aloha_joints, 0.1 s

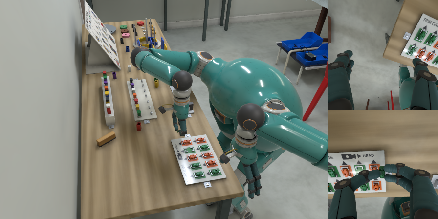R joints 142 40 -71 106 -69 96 26, 402 40 852, 0 0 -100, -28 -96 0, 6, tips 0 -14 130, 12 9 131, -12 9 131. L joints 135 110 -64 119 -60 112 -44, 388 361 915, -1 0 -100, 0 -100 0, 126, tips 0 75 145, 12 -74 147, -12 -74 147. Torso joints 229. Base. Camera 875 776 1640, -38 -69 -61, -88 48 0
[2.357, 1.922, -1.120, 2.068, -1.053, 1.951, -0.770, 1.00, 0.000, 0.075, 0.145, 0.012, -0.074, 0.147, -0.012, -0.074, 0.147, 2.481, 0.702, -1.232, 1.847, -1.213, 1.677, 0.447, 0.05, 0.000, -0.014, 0.130, 0.012, 0.009, 0.131, -0.012, 0.009, 0.131, 0.229, 0.000, 0.000, 0.000]

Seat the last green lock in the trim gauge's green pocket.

[2.357, 1.922, -1.119, 2.069, -1.053, 1.950, -0.769, 1.00, 0.000, 0.075, 0.145, 0.012, -0.074, 0.147, -0.012, -0.074, 0.147, 2.490, 0.547, -1.260, 1.715, -1.262, 1.649, 0.456, 0.00, 0.000, -0.006, 0.125, 0.012, 0.004, 0.127, -0.012, 0.003, 0.128, 0.229, 0.000, 0.000, 0.000]
